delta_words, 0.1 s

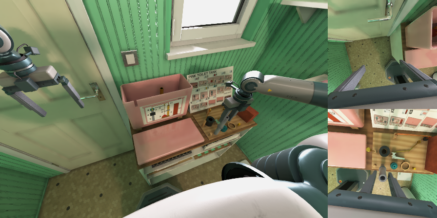R 359 517 380, 0 100 0, 96 0 27, 42. L -417 334 301, 0 100 0, 94 0 34, 128. Base. Head -20 48. Camera 1469, 0 75 67, 100 0 0

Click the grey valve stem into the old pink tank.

R left 1 tipaway 0 close 40 L right 0 B500500500
